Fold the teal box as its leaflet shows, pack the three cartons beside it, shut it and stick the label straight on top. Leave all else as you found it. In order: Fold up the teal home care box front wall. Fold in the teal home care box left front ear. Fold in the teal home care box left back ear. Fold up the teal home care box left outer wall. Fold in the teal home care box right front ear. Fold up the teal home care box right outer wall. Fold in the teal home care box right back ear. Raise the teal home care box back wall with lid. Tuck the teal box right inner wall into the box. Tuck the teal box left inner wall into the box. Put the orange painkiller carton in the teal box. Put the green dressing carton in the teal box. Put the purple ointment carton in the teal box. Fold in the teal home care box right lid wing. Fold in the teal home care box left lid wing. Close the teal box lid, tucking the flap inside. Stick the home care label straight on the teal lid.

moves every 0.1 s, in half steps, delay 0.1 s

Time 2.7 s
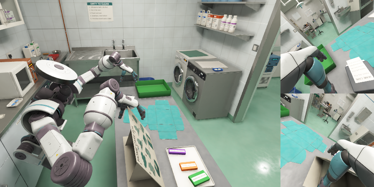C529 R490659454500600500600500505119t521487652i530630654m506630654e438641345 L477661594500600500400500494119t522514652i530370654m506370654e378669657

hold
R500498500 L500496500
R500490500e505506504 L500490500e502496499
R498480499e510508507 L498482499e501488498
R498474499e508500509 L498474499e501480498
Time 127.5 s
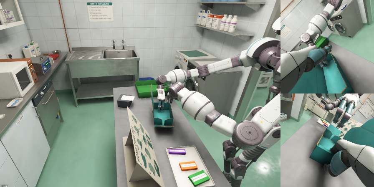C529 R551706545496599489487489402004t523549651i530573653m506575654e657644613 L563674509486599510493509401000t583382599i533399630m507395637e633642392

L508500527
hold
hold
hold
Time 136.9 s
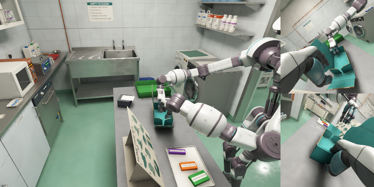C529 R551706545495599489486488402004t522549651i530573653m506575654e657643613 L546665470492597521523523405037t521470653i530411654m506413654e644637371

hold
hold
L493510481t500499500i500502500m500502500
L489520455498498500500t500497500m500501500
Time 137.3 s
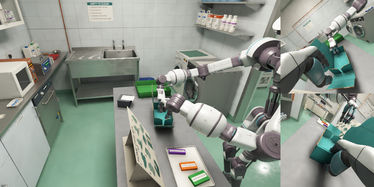C529 R551706545496599489486488402004t522549651i530573653m506575654e657643613 L546665468492597521523522405037t521471653i530413655m506413654e645637371

L488534429t500500501i500501500
L488546419t500497500i500503500m500503500
L491558437502498500500t500496500i500505500m500504500
L493564467504498501500t500495500m500504500e523518491
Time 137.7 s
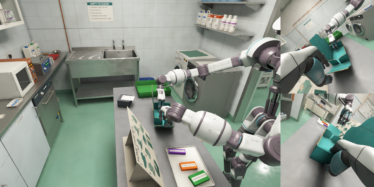C529 R551706545495599489486488402004t522549651i530573653m506575654e657643613 L545672454491597521524522406033t521469653i530416655m506416654e649638366

L496566488506500501500t500496500i500505500m500504500e518522499
L499564496506500501500t500497500i500505500m500504500
L503558508510500503500t500496500m500504500
L507546519515500504500t500497499i500502499m500501500
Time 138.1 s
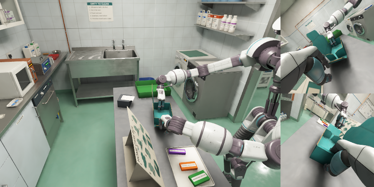C529 R551706545496599489486488402004t522549651i530573653m506575654e657643613 L545687452489596527524529407020t522463653i530423655m506422654e655645367

L511526533521502505500t500501500i500498500m500498501
L514510544523502507500i500496500m500495501
L511500551525502506500t500505500i500492501m500492501
L509496551525504504500t500502500m500495501
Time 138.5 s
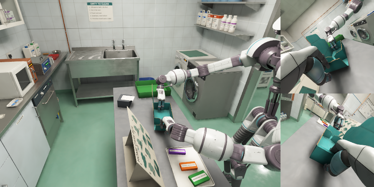C529 R551706545495599489486488402004t522549651i530573653m506575654e657643613 L548689460485589543521546414024t522464653i529421654m505419654e660654370

L505492550525508504500t500505500i501491500m501493500
L501488548523512505500t500502500i501496500m501496500
L497488547523512505500t500505500i500496500m501493500e488524540
L494496545521512503500t500503500i500500501
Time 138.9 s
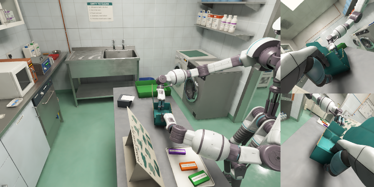C529 R551706545495599489486488402004t522549651i530573653m506575654e657643613 L549686470485580558514559421034t521467653i530414654m506413654e660660376

L496502539519510503500t500506500i500496500m500497500
L495504533516508502500t500503500i500497500m499501500
L496508529514508502500t500506501i500493500m499499500
L494508529512510502500t500502500i500496500m499500500
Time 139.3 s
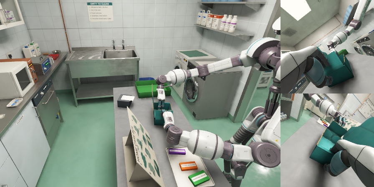C529 R551706545495599489486488402004t522549651i530573653m506575654e657643613 L549685478488571569507570429041t521472653i530411654m506410655e658664385

L494510531514510500500t500505500i500492500m500496500
L495512533514510500500t500501500i500496500m500499500
L495512535508510499500t500504500i500494500m500496500
L494508539498510500500t500502500m500498500
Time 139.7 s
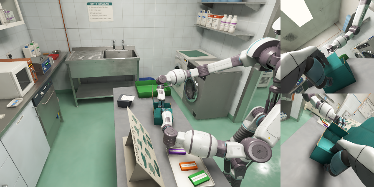C529 R551706545496599489486488402004t522549651i530573653m506575654e657643613 L549687486494563577501577437050t521476653i530405654m506407655e653667396

L496508541478508499500t500503500i500496500m500497500
L498512541459506498500i499498500m500499500e465458483
L499514533449502499500t500501500i500501500e461448469
L497518525445500500500i500503500
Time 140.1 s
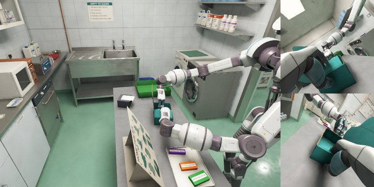C529 R551706545495599489486488402004t522549651i530573653m506575654e657643613 L549689494497581559498559419055t521479653i529401654m506405654e646660395

L497522519445498500500i500504500
L492518517445498500500i500501500
L488524512449498499500t500499500m500501500
L483528509460498500500i500501500m500501500
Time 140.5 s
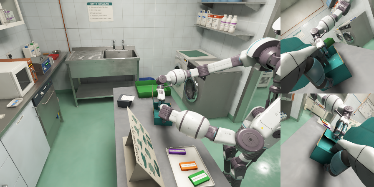C529 R551706545495599489486488402004t522549651i530573653m506575654e657643613 L548694495497597523499523403054t521479653i530404654m506405655e636648394

L482536503474500500500i500501500
L483538496488500500500t501495500i500503500m500502500
L489534495t501495500i500503500
L493526495498500500500t501495500i500503500m500503500
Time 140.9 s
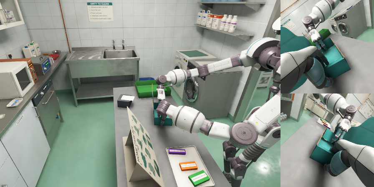C529 R551706545496599489486488402004t522549651i530573653m506575654e657643613 L545701495497599511500511401049t522475653i530406654m506406655e633647398

L495520495t500496500i500504500m500503500
L497516492t500496499m500504499
L497514494t500496499i500504499
L497510494m500504500
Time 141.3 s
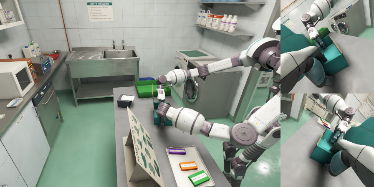C529 R551706545495599489486488402004t522549651i530573653m506575654e657643613 L545704493497599510499510401040t522470652i530410654m506409654e634648398

L497506494t500497500i500503500m500503500
L497506494
L497506494t500497500i500504500m500503500
L497506494t500496499i500505499m500504499
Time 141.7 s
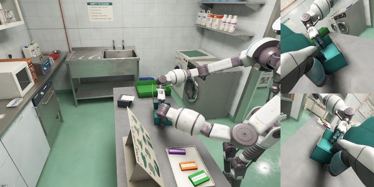C529 R551706545495599489486488402004t522549651i530573653m506575654e657643613 L545704492497599510499510401036t522467652i530411654m506410654e634648398

L497506494t500496499i500506499m500505499
L497504492t500495499i500506499m500505499
L497504492t500495499i500506499m500505499
L497504492t500495500i500507499m501506499e499494492
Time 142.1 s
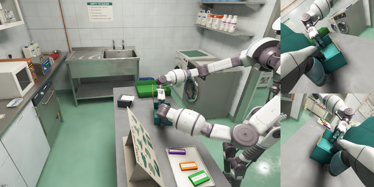C529 R551706545495599489486488402004t522550651i530573653m506575654e657643613 L545704491497599510499510401029t522462651i530413654m505412654e634648397

L497504490t500496500i500508499m501507499
L494504489t500496499i500509498
Lt500496499i500510498m500507498
Lt500496499m500508498
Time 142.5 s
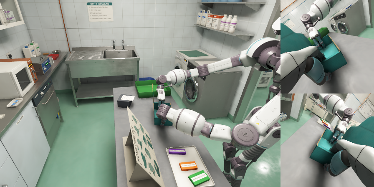C529 R551706545495599489486488402004t522550651i530573653m506575654e657644613 L546704491497599511499511401025t522457651i530413654m506412655e634647396

Lt500496499i500511498
L495506491t501495499
L495514491t501495498i500512497m500509497
L497524492t501494498i499513497
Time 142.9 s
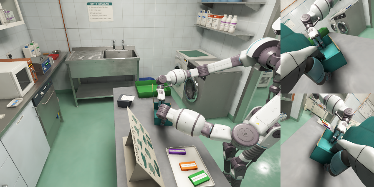C529 R551706545495599489486488402004t522550651i530573653m506575654e657644613 L545704491497599511499511401023t522456651i530413655m506412655e634647396

L497524490t501494498
Lt501492498i500513497
Lt501491497
Li500514497m500509498
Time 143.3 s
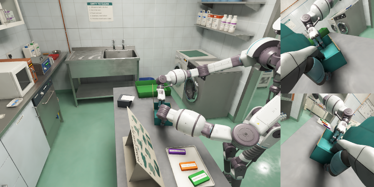C529 R551706545495599488486488402004t522550651i530573653m506575654e657643613 L546704491496599512499512401022t522456650i530414654m506413654e635647397

Lt501490497
Lt501489496i499515496
Li500516496m501510497
Lt502489496
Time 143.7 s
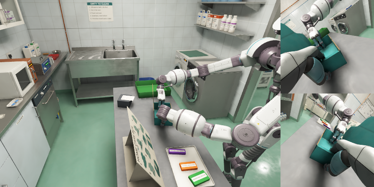C529 R551706545495599488486488402004t522550651i530573653m506575654e657644613 L546705491496599512499512401020t522455650i529415654m505414654e635648396

L495520493
Lm500508498
hold
hold
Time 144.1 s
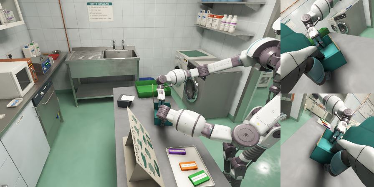C529 R551706545495599488486488402004t522550651i530573653m506575654e657644613 L545705491497599512499512401017t522454649i530417653m506416653e635648396

hold
hold
hold
hold
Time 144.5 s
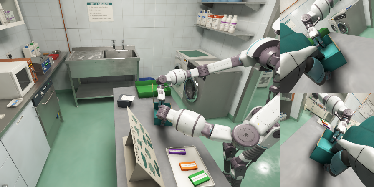C529 R551706545495599489486488402004t522550651i530573653m506575654e657644613 L545705491497599512499512401017t522454649i530417653m506416653e635648396

hold
hold
hold
hold
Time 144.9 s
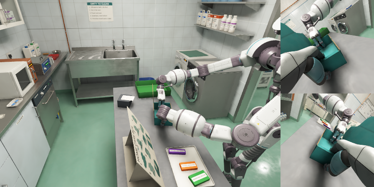C529 R551706545495599489486488402004t522550651i530573653m506575654e657644613 L545705491497599512499512401016t522454649i530418653m506416653e635648396

hold
hold
Lt501487496i499515496m500509498
L497518496
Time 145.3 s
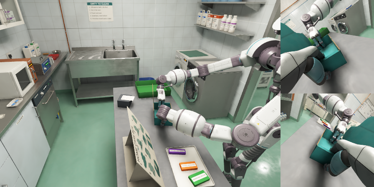C529 R551706545495599489486488402004t522550651i530573653m506575654e657644613 L545705491497599512499512401016t522454649i530418653m506417653e635648396

L497516496
Lt502486496m501508499
L496514499i500513497
L496512501t501489497i500511498
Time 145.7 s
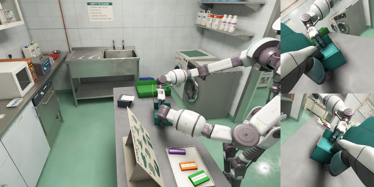C529 R551706545495599489486488402004t522550651i530573653m506575654e657644613 L545705490497599511499511401010t522452649i529422653m506421653e635648396

L498510502t501493498i500507499m500504499
L498510502t500497499i500503499m500502499
L498508502t500498500i500501500m500501500
Lt500499500i500500499m501500500
L498506502i500499500m500499500
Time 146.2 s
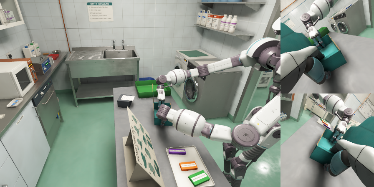C529 R551706545495599489486488402004t522550651i530573653m506575654e657644613 L545704490497599510499510401010t522453650i529423653m507422653e635647396

Li500501499m500500499
L499504504t500499499i500501500
Lt500501499i500498500m500498500
Lt500506499i500494500m500494500
Lt500515501i500488501m500491501
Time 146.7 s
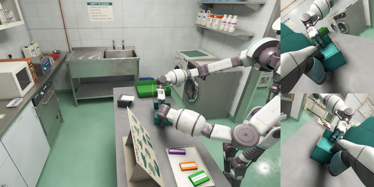C529 R551706545495599489486488402004t522550651i530573653m507575654e657644613 L546704491497599510499510401015t522456650i530421653m506419653e634647396

Lt500519502
Lt500513503i500494501
L496506503t499504502i500499501m499500501
L495506511i500502501
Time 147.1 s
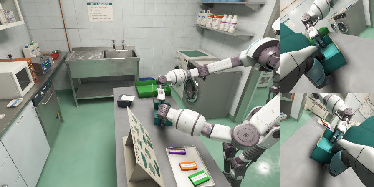C529 R551706545495599489486488402004t522550651i530573653m506575654e657643613 L546704491496599510499510401039t522471652i530411654m506413654e634647396

L494506517t499497501i500503501m500503501
Lt500496500i500504500m500504500
L496508503t500497500i500502500m500501500
L497508496t501489498i500507498m500504499
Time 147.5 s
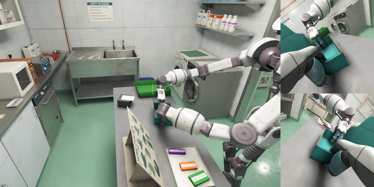C529 R551706545495599489486488402004t522550651i530573653m506575654e657643613 L545704493497599510499510401033t521469653i529414655m506416655e634647398

L497508496t501484496i500510497m500505498
L497508496t502479494i500514496m500508497
L497504496t502483495m500506498
L498502498i500506499
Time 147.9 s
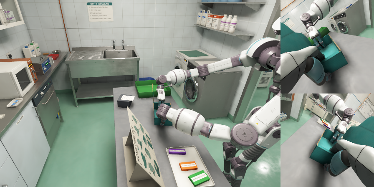C529 R551706545496599489486488402004t522550651i530573653m507575654e657644613 L545704491497599510500510401011t522456650i529427651m506423652e634647397

L498502500t502486495i500506498m500502499
L498504498
L498502498t502484494i500510497m500505499
L497502496t502485495
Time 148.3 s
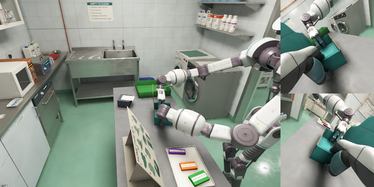C529 R551706545496599489486488402004t522550651i530573653m507575654e657644613 L545704491497599510499510401009t522454650i530426652m506424652e634647397

L497502496i500510497
Lt501485495i500510497m501504499
Li500511497m501505499
Lt501485495i499512497m500506499
L498506498t501484495i499512496
L498514498i499513495m500507498
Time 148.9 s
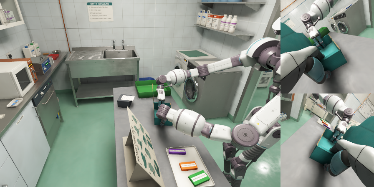C529 R551706545496599489486488402004t522550651i530573653m506575654e657644613 L545704490497599510499510401004t522452651i529428653m506426653e634647396

L498522498t502482494i500514495
L498522498
hold
hold
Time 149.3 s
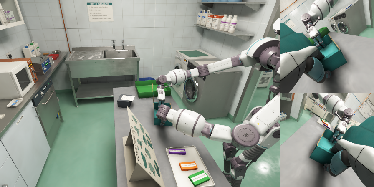C529 R551706545495599489486488402004t522550651i530573653m506575654e657643613 L545705490497599511500511401004t522452651i530428653m506427653e635648397

R498522500t502517493i499488496 L498524498
R498518500t502514495i499490497m500493498 L498526498t502481493i500513496m500507498
R496512501t501510497i499493498m500494498
R496504501t501506498i500495499m500496499
R494494501t500502499i500498499m500498499
R494482501t500501500i500499500m500499500
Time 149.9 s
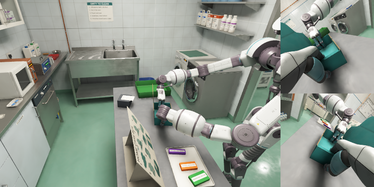C529 R551706545496599490486489402006t522549651i530574654m506576655e657643613 L545704490497599511500511401004t523452651i530429653m506427653e635648396

R494460501t500500499i500500499m500500499
R496446501
R496444501 L500528498
R496448503t500498500i500499499m500499498
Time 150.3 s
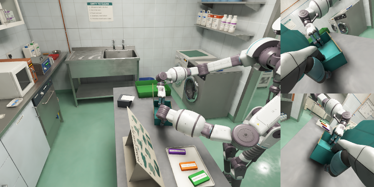C529 R551695544495599490486489401010t522549650i530578654m506580655e656640616 L545704490497599512500512401004t523454652i530431652m506429653e635648396

R496450501t500494501i500501499m500501498 L500530498496500501500
R500452498t500493501m500499498e498476514
R506458489498498502500t500489502i500503500m500501498
R513466476499498504500m500499498
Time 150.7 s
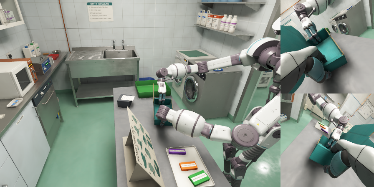C529 R552687543495599491486490401020t522543651i530583654m506584655e656637617 L545704490497599513500513401004t523455653i530432652m506429653e635648397

R519476465497498505500t500489501i500506500m500503498
R521488452497496505500t500494501i500504500m500502500
R521490448497496505500t500492501i500506501m500505501
R521490448497496505500
